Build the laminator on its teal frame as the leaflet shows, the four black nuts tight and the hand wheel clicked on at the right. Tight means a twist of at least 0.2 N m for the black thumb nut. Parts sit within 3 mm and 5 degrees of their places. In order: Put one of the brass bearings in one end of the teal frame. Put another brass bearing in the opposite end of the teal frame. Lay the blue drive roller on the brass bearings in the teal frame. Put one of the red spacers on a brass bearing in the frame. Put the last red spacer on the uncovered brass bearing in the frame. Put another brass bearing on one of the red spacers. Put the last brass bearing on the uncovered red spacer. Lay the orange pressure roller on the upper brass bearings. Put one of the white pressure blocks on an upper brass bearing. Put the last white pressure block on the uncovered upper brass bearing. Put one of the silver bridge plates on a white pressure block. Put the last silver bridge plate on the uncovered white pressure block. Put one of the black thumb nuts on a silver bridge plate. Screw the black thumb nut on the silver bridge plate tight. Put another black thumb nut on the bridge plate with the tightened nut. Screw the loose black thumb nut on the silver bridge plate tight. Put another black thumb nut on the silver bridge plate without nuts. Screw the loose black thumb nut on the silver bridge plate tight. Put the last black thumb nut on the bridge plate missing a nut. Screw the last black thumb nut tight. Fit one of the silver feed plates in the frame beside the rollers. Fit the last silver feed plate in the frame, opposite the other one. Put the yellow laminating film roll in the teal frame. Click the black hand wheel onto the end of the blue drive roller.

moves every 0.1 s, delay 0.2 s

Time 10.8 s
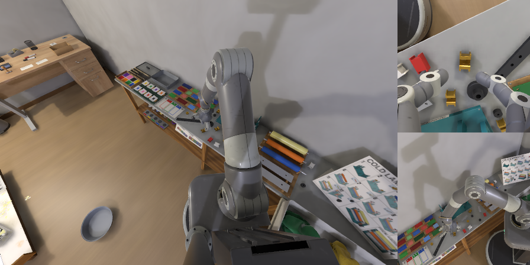C557 R515704398500600500459500591035t500465675i530621660m500523676r470621660e527555340

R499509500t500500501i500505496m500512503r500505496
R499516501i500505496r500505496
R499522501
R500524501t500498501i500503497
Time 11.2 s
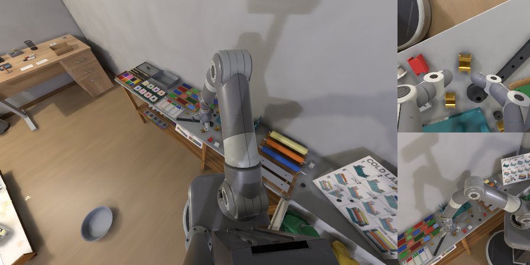C557 R514707398500600500459500591035t500469675i530622660m500527677r470623659e526558342

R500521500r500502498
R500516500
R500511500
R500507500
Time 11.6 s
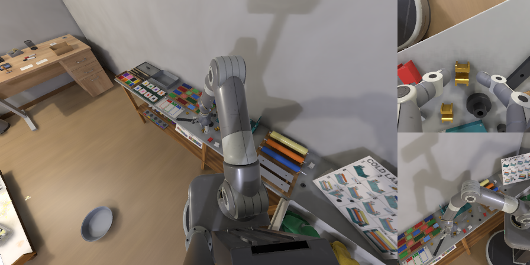C557 R514717398500600500459500591040t500467676i530625657m500531678r470623659e525564346

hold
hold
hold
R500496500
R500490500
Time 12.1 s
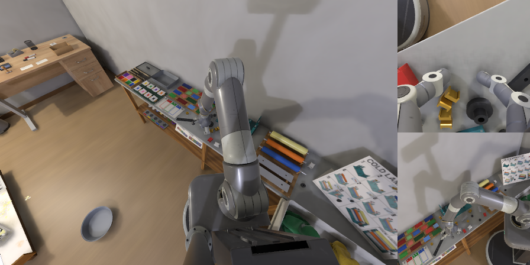C557 R514718398500600500459500591040t500467676i530625657m500531678r470623659e525565347

R500482499
R500478499
R500476500
R501478500
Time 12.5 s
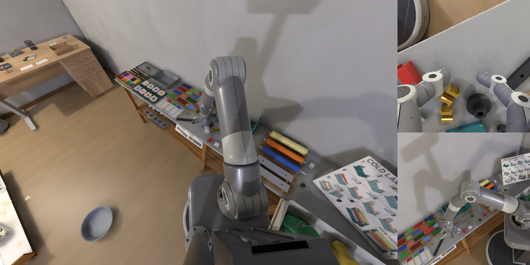C557 R514713398500600500459500591040t500467676i530625657m500531678r470623659e526560344

R500483500
R500489500
hold
hold
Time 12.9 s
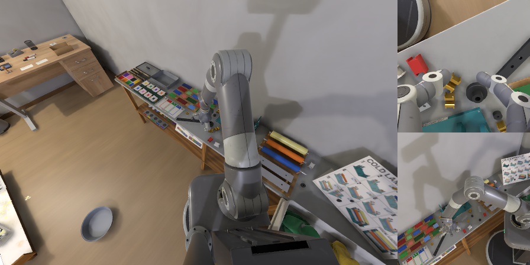C557 R514704398500600500459500591040t500467676i530625657m500531678r470623659e527555340

hold
R506497500500507500500
R513495500500515500500
R520493500500523500500
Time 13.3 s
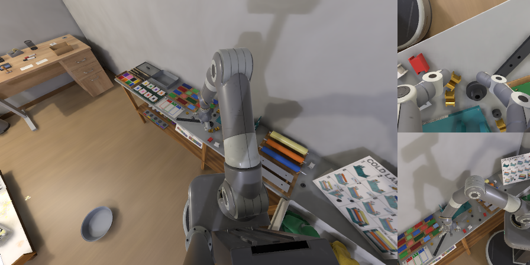C557 R515704398500600500460500592040t500467676i530625657m500531678r470623659e527555340

R524493499500527500500
R524494499500527500500
R521498500500524500500
R513506500500515500500
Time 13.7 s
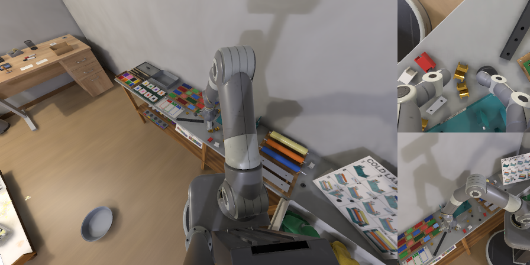C557 R524701398500600500496500600040t500467676i530625657m500531678r470623659e528552338

R505512500500506499500
R502509500500502499500
hold
hold
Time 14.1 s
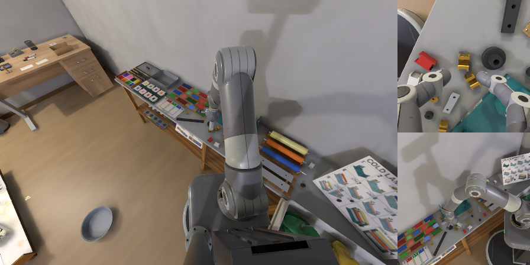C557 R529703398500600500515500599040t500467676i530625657m500531678r470623659e528554340

hold
R499508500t500504500m500496500r500502498
R500517500t500505500
R500522500m500496500
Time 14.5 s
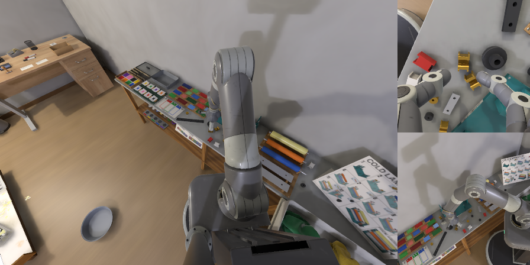C557 R529704398500600500515500599040t500467676i530625657m500531678r470623659e528555340

R500523500t500503499i500499501m500496499r500502498
R500521500t500508497i500494505m500487496r500499500
R500517499t500503499i500499500m500497499r500503497
R500512499t500506499i500496503m500493498r500501499
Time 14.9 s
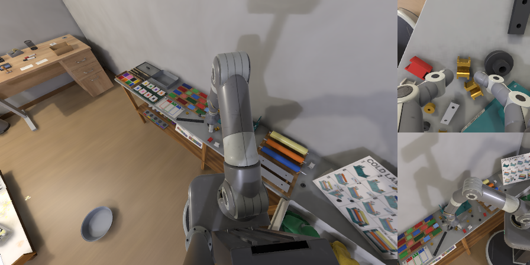C557 R529714398501600500515500599029t500472675i530624657m500525677r470621660e528562345

R500507500t500497502i500504497m500506503r500505496
Ri500503498r500505496
Rm500506502
Rr500503497
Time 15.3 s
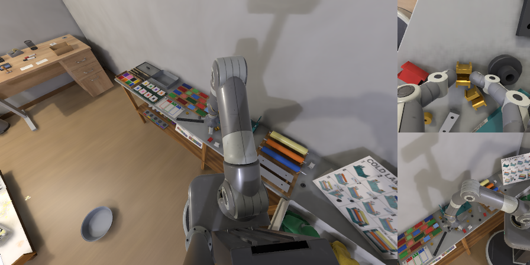C557 R529719398501600500515500599023t500476675i530624658m500522677r470620661e528564347

R500500500t500499500m500501500
Rt500505500m500495500
Rr500501499
Rt500505500m500495500
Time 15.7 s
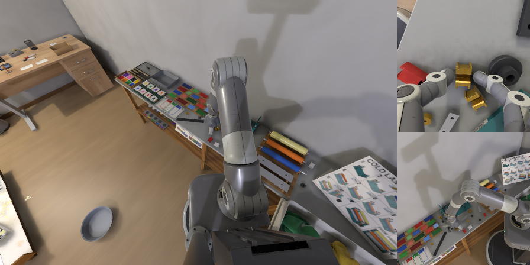C557 R529719398500600500515500599029t500473676i530624657m500525678r470624658e528564347

Rt500502500m500498500
Rt500506498i500498502m500491497r500498502
Rt500513495i500494505m500481492r500493506
R500499500t500518492i500493506m500473487r500493506
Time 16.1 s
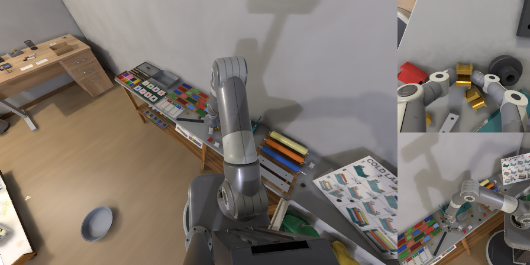C557 R529719398500600500515500599018t500478676i530624658m500520678r470624657e528564347

R500492500t500516493i500492506m500476489r500492506
R501484501t500516494i500492506r500492506
R504476504500496500500t500516494i500492506m500475489r500492506
R507470510499492500500i500492505r500492505
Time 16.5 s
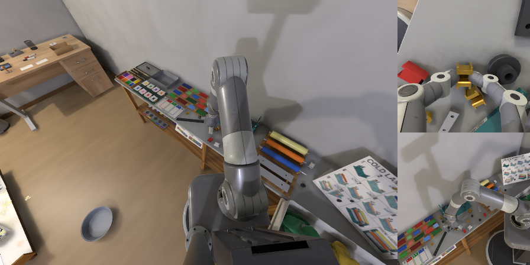C557 R529715398500600500515499599014t500481675i530615665m500518677r470615665e528562345

R514468521499486500500i500492505r500492505
R521468531500479500500i500492505r500492505
R525469536500475501500t500515494i500492504m500476490r500492505
R526470537499475501500
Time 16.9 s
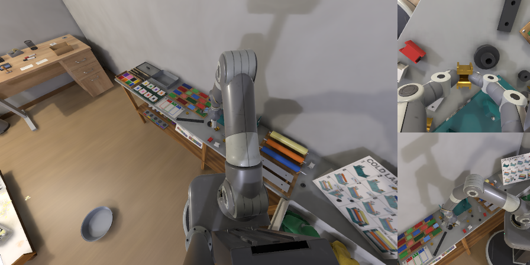C557 R535702407501600500493500600013t500481675i530605672m500518677r470605671e534557342

R526471536500475500500
R525470537500474500500t500514494i500495502m500477490
R525470537500474500500t500513495m500478491
R526474537500474500500m500479491
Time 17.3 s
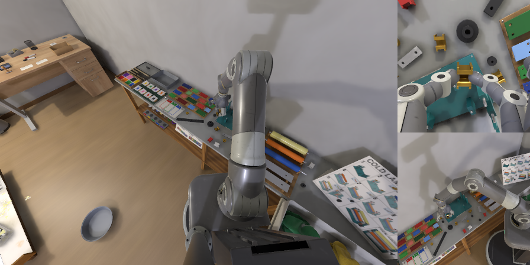C557 R546688423500600500455500589014t500481675i530598675m500518677r470599675e545559344

R525486536501475500500
R522500532501478500500
R513515519500487500500
R504525506t500512495
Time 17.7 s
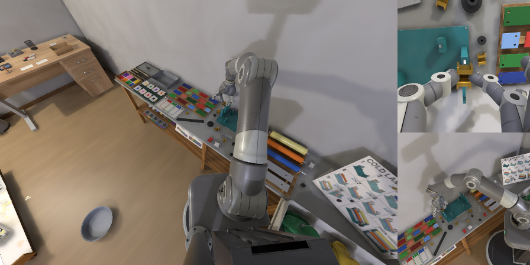C557 R557682438500600500425500566014t500481675i530595676m500518677r470599675e552569350

R499523500m500480491
R499515500
R500507499
hold
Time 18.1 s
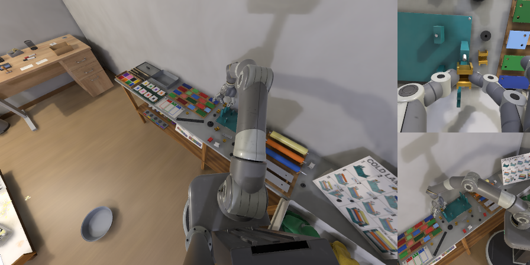C557 R558691440500600499423500564014t500481675i530595676m500518677r470599675e553576353

hold
R500499500
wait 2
R500500499501500501500
R501500499502500503500
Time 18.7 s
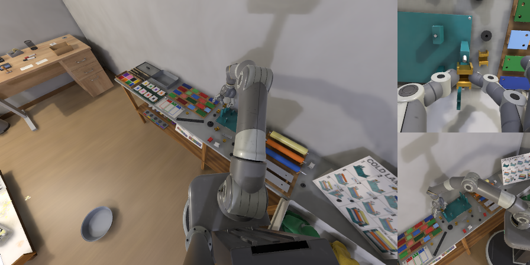C557 R558691440500600500423500564014t500481675i530595676m500518677r470599675e553576353

R501499500502500504500
R501499500
R500500499500500501500
R500501500
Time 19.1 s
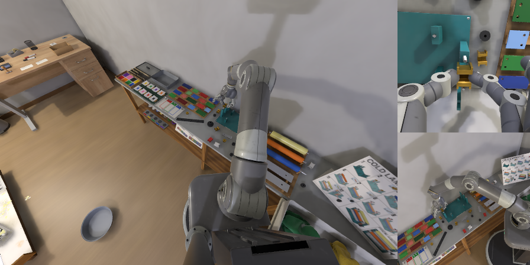C557 R559691440496600502423496564014t500481675i530595676m500518677r470599675e556574352

R500502500
R500504500
R500505500
R500506500
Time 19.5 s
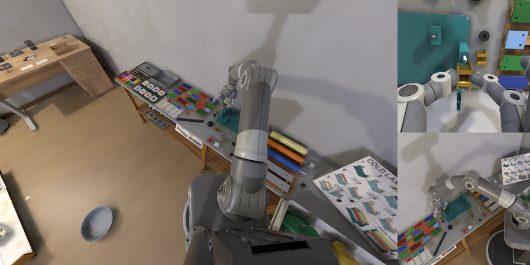C557 R559692440495600502423495564014t500481675i530595676m500518677r470599675e556575352

R500507500
R500509500
R500511500
R500515500
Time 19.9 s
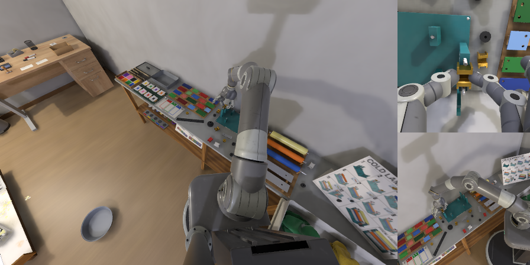C557 R559695440496600502423495564014t500481675i530595676m500518677r470599675e557577353

R500519500
R500523500
R500524499
R500520500
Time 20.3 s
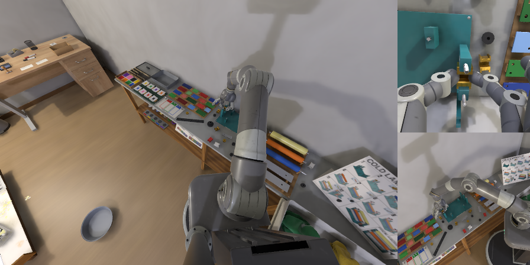C557 R559703440495600502423495564014t500481675i530595676m500518677r470599675e557582355

R500516500
R500511500
R501507499
hold
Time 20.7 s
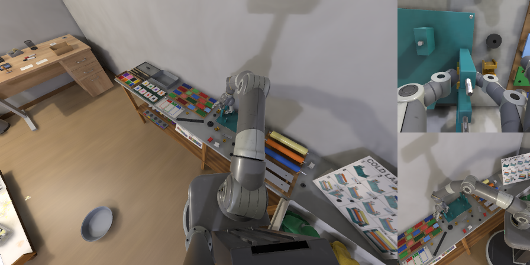C557 R559712440495600501423496564014t500481675i530595676m500518677r470599675e557587357

R500500500
hold
hold
R500500500t500506498m500489496
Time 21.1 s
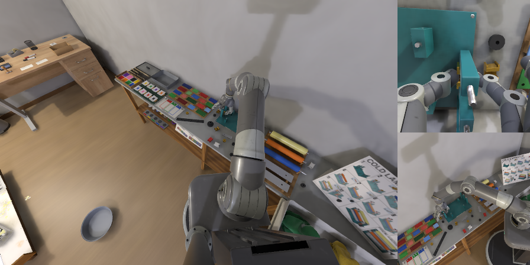C557 R559713440495600502423495564014t500481675i530595676m500518677r470599675e557588357

Rt500501500m500499500
Rt500499500m500501500
R500500500t500498500m500503500
Rt500496500m500503500
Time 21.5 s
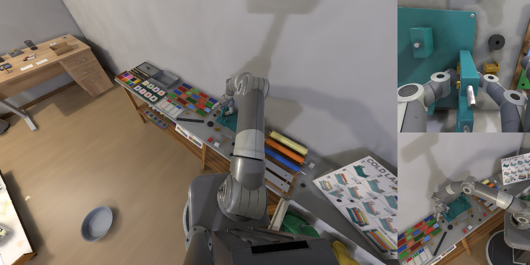C557 R559713440496600502423495564017t500479675i530595676m500519678r470599675e557588357

Rt500492500i500508496m500507500r500507496
Rt500492500i500517491m500507500r500514491
Ri500517490r500519487
Ri500516489
